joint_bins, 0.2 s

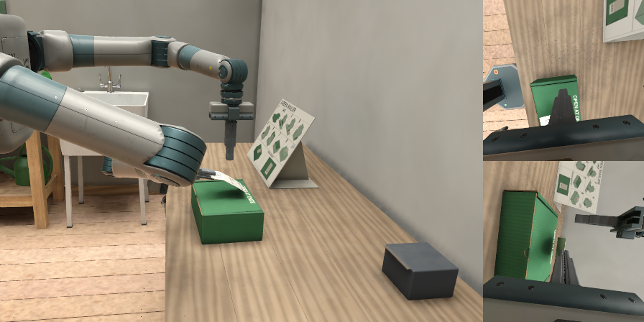R joints 72 13 -118 123 -16 -103 21, 587 37 152, 96 19 -22, 22 0 97, 0. L joints 91 30 -96 89 -89 84 -28, 662 150 171, 0 0 -100, 100 4 0, 0. Torso joints 745. Base. Camera 441 -1060 542, 20 93 -30, 98 -20 5

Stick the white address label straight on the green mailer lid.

128 128 128 128 128 128 128 0 128 128 128 128 128 128 128 0 128 128 128 128
